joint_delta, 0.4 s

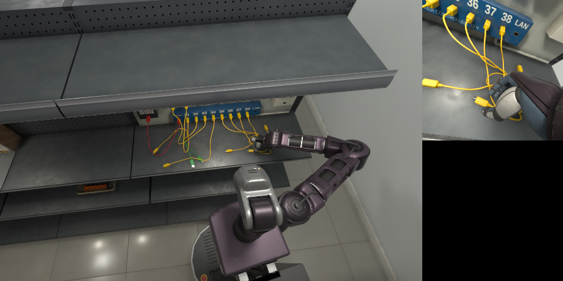R joints 93 75 -112 128 55 -61 98, 413 -237 1080, -12 35 -93, 86 -44 -27, 26, tips 13 21 104, 18 58 105, 4 61 105, -11 58 102, -23 60 91. Torso joints 840. Base. Camera 4 100 2001, 48 -13 -87, -28 -96 -1

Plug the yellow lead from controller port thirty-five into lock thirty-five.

R466553497620259439604499t500500500i500500500m500497500r501500500l500500500 B500500500
